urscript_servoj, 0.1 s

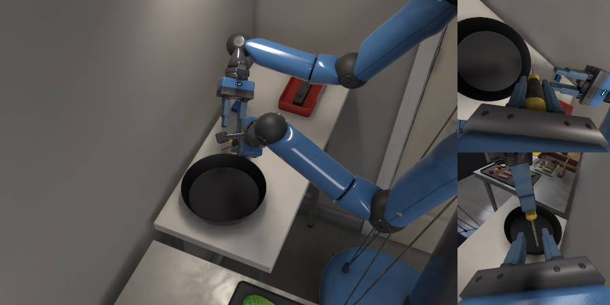R joints 11 25 73 57 -104 67, 575 -132 177, -1 83 -56, 92 23 32, 34. L joints -24 12 103 16 -81 -145, 551 -54 190, 40 -47 -79, 4 -85 52, 30. Torso joints 845. Camera 429 885 1279, 10 -64 -77, -99 -13 -2
servoj([0.2002, 0.4376, 1.2700, 0.9887, -1.8209, 1.1681]) # right
rq_move(162) # right
servoj([-0.4103, 0.2167, 1.8028, 0.2751, -1.4172, -2.5350]) # left
rq_move(173) # left
set_torso([0.845])

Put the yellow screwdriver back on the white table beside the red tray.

servoj([0.1903, 0.4333, 1.2632, 0.9901, -1.8077, 1.1667]) # right
servoj([-0.4100, 0.2157, 1.8049, 0.2755, -1.4176, -2.5348]) # left
rq_move(201) # left
